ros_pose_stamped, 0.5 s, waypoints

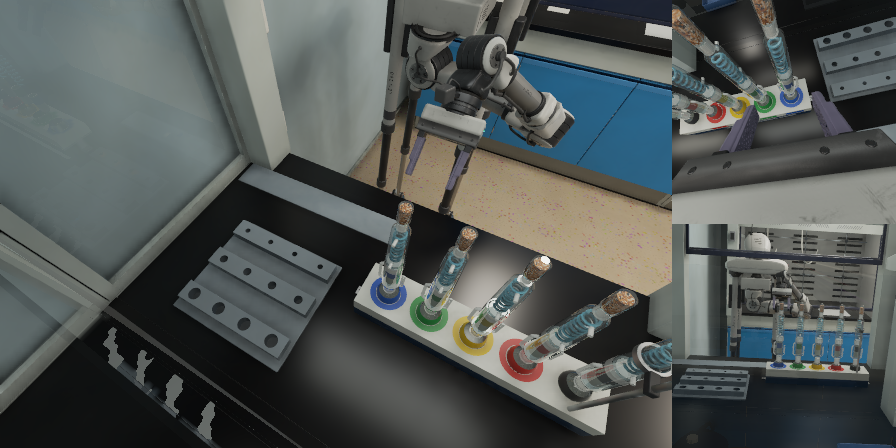R 706 176 379, 71 0 -70, 0 -100 0, 70. Base. Camera 1169 265 862, -47 -32 -82, -51 86 -4
pose: {position: {x: 0.7060, y: 0.1756, z: 0.3785}, orientation: {x: 0.923, y: -0.002, z: 0.384, w: 0.001}}
gripper: {position: 0.0696}
base: {forward: 0.0000, left: 0.0000, turn_left: 0.000}

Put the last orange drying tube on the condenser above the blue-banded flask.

finished: true
